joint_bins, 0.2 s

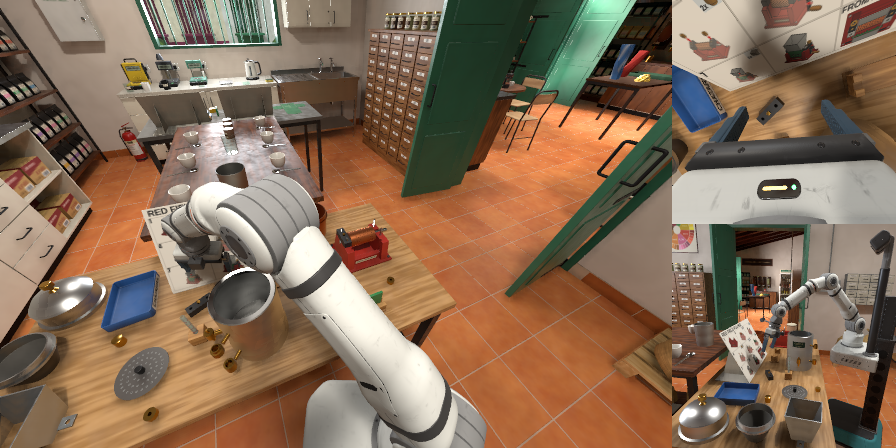R joints -57 40 83 -4 43 -128, 438 554 148, 18 18 -97, 15 -98 -15, 106. Torso joints 480. Base. Camera 8 152 719, 75 2 -66, 2 -100 0

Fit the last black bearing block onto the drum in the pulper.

117 135 119 129 138 66 245 128 128 128 128
